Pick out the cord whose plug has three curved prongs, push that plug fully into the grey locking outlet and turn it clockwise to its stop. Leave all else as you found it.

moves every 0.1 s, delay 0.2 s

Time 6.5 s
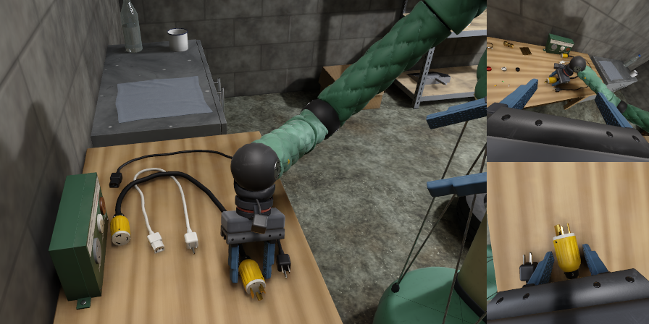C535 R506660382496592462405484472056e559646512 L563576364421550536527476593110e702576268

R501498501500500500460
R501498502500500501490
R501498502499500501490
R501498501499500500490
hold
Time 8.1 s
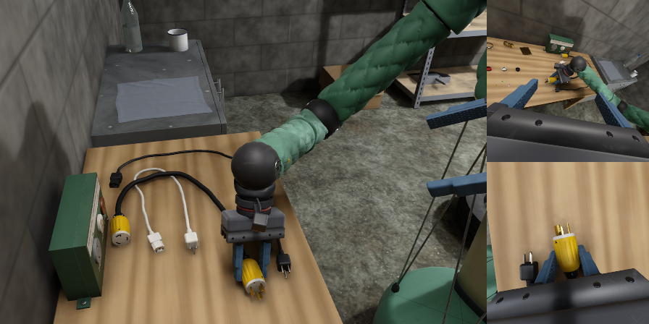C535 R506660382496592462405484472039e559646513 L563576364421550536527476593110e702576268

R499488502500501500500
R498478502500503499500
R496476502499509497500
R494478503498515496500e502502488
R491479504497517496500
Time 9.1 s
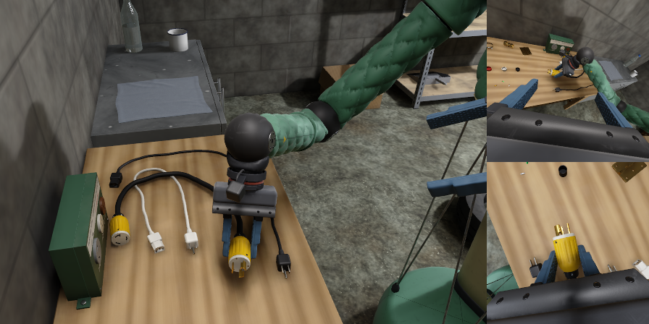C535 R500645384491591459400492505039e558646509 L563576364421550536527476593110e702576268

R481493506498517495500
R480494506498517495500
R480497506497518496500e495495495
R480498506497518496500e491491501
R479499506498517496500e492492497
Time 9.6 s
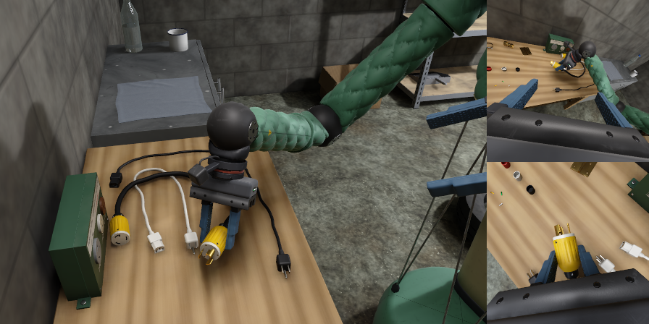C535 R489641386486590459407502537039e559647504 L563576364421550536527476593110e702576268

R480499505498517496500
R480500504497518496500
R480501504497518496500e495495492
R480502504498518496500e489490498
R480502504497518495500e491491495
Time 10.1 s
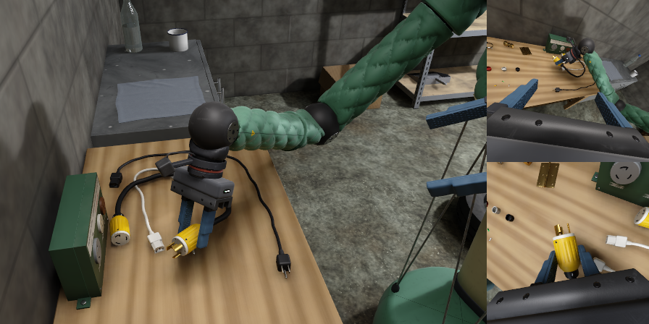C535 R477642388479589460425512565039e557645503 L563576364421550536527476593110e702576268

R480502503497517495500e491490494
R481502502497517496500e489488495
R480503502497518496500e491490492
R480503501497518496500e490489490
R481502500498517496500e487485492
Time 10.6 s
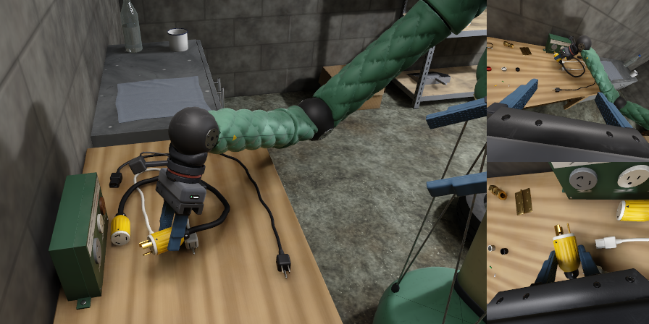C535 R466645389474589463451521585039e552640503 L563576364421550536527476593110e702576268

R482501500498516496500e485483494
R482500500498511497500e484482495
R483499499499506498500e487484492
R486498499
R491498500
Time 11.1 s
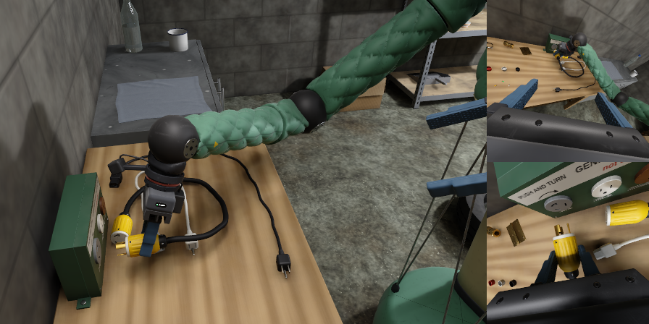C535 R455647389471590468480527594039e546633502 L563576364421550536527476593110e702576268

R495497501
R499497501499501500500
hold
hold
R499497500499501500500
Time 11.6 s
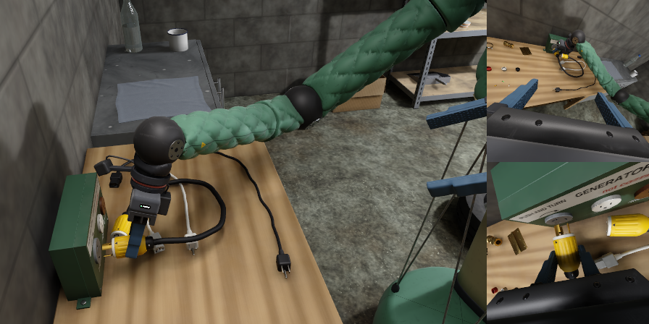C535 R450647388471590468482527594039e544630501 L563576364421550536527476593110e702576268

R497497499498501500500
R496498499
R497498500
R497498500
R498498500
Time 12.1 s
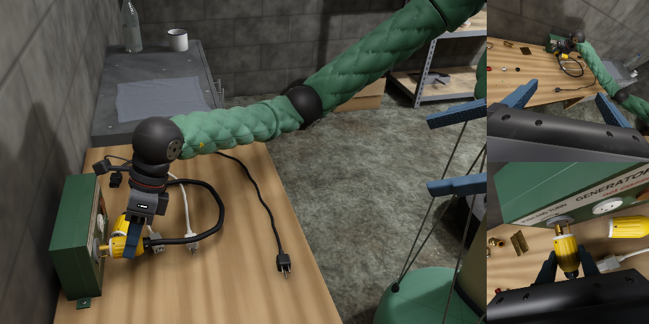C535 R449647387470589467482529594039e543630500 L563576364421550536527476593110e702576268

R499498501
hold
hold
hold
R497498500
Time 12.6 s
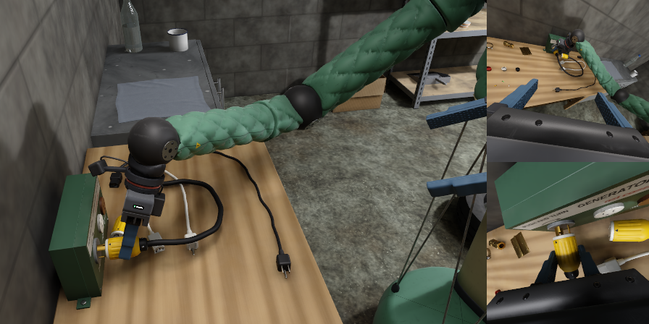C535 R447647387470590467482529594039e543629499 L563576364421550536527476593110e702576268

R492498500
R490498499
R491498499
R491498499
R493498500
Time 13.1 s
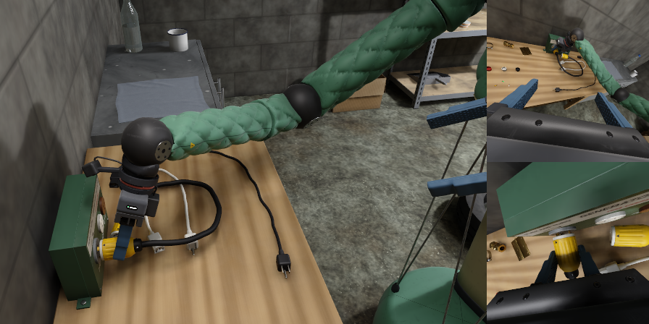C535 R444647386471590467482529594039e542627498 L564576364421550536527476593110e702576268

hold
hold
R496498500495501500500
R498498500490501499500
R498498500485501498500
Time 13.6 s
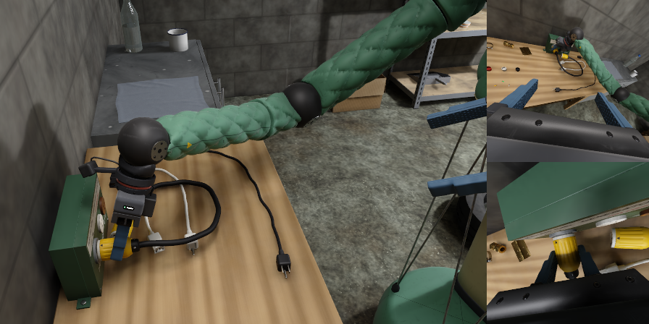C535 R444647386472590466483530594039e541626497 L563576364421550536527476593110e702576268

R498497500482501498500
R498497500481501497500
R498497499481502497500
R498497500484502498500e513513495
R499497500487502498500
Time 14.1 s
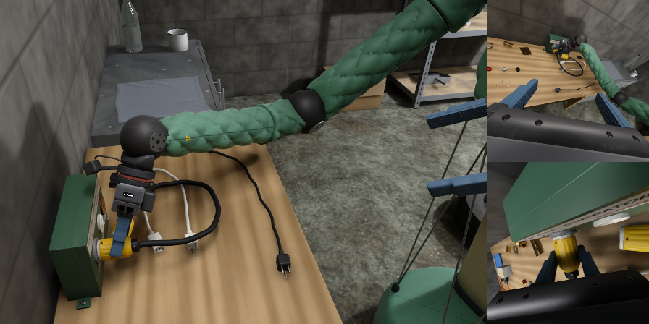C535 R444646386477578442485556581039e546633501 L563576364421550536527476593110e702576268

R501498500492501499500
R504498501
R504498501498501500500
hold
R504498502
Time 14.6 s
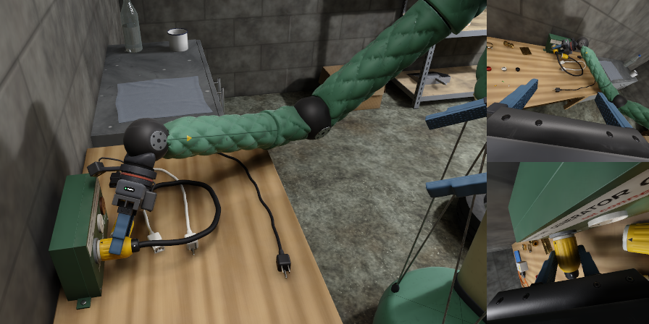C535 R444646385477569431487568573039e551638501 L563576364421550536527475593110e702576268

hold
hold
R502498501498500499500
R501498501496500499500
R500498501494500498500
R500498501493500498500
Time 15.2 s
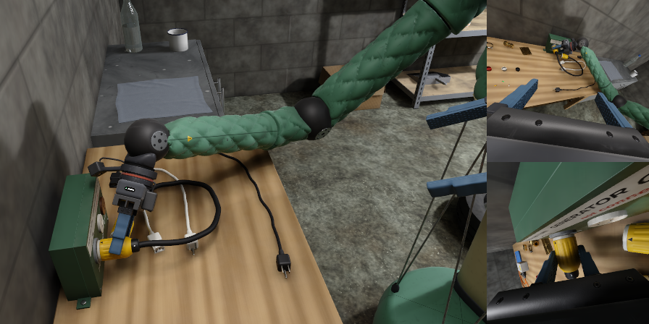C535 R444646385477569431487568572039e551639502 L563576364421550536527476593110e703576268

R501498501494501499500
R501498501495501499500
hold
hold
R501498501498500499527
